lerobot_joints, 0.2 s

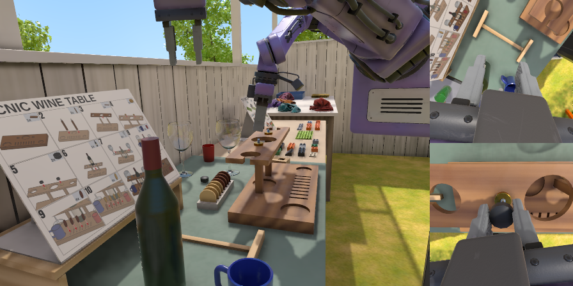R joints 125 13 65 116 -54 -71 93, 383 30 1001, 16 6 -98, 35 -94 0, 31. L joints 137 72 72 111 -20 -123 23, 431 297 1189, 11 -18 -98, -87 -50 0, 42. Torso joints 772. Base. Camera 68 790 1153, 51 -83 -24, -86 -51 -5
{"right_j1.pos": 125.0, "right_j2.pos": 13.5, "right_j3.pos": 65.2, "right_j4.pos": 115.6, "right_j5.pos": -53.9, "right_j6.pos": -71.1, "right_j7.pos": 92.6, "right_grip.pos": 33, "left_j1.pos": 137.1, "left_j2.pos": 72.5, "left_j3.pos": 72.2, "left_j4.pos": 110.6, "left_j5.pos": -20.4, "left_j6.pos": -122.6, "left_j7.pos": 23.5, "left_grip.pos": 45, "t1.pos": 771.5, "forward.pos": 0.0, "left.pos": 0.0, "turn_left.pos": 0.0}

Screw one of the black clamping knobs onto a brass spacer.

{"right_j1.pos": 123.7, "right_j2.pos": 12.5, "right_j3.pos": 63.3, "right_j4.pos": 115.9, "right_j5.pos": -57.3, "right_j6.pos": -68.6, "right_j7.pos": 93.1, "right_grip.pos": 22, "left_j1.pos": 137.2, "left_j2.pos": 72.5, "left_j3.pos": 72.2, "left_j4.pos": 110.6, "left_j5.pos": -20.4, "left_j6.pos": -122.6, "left_j7.pos": 23.5, "left_grip.pos": 45, "t1.pos": 771.6, "forward.pos": 0.0, "left.pos": 0.0, "turn_left.pos": 0.0}
